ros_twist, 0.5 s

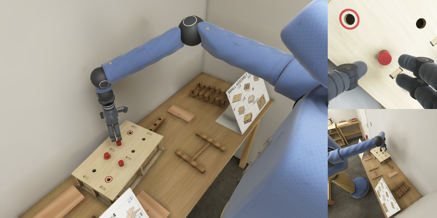R 831 119 193, -5 2 -100, -85 52 6, 42, tips 0 -33 177, 15 31 178, -15 31 178. Base. Camera 45 472 1083, 56 -49 -67, -70 -72 -5

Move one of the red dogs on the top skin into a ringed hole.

twist: {linear: {x: 0.001, y: 0.004, z: -0.097}, angular: {x: 0.00, y: 0.00, z: -0.02}}
gripper: {position: 0.042}
thumb: {thumb_x: 0.000, thumb_y: 0.000, thumb_z: 0.000}
index: {index_x: 0.000, index_y: 0.000, index_z: 0.000}
middle: {middle_x: 0.000, middle_y: 0.000, middle_z: 0.000}
cmd_vel: {linear: {x: 0.000, y: 0.000}, angular: {z: 0.000}}
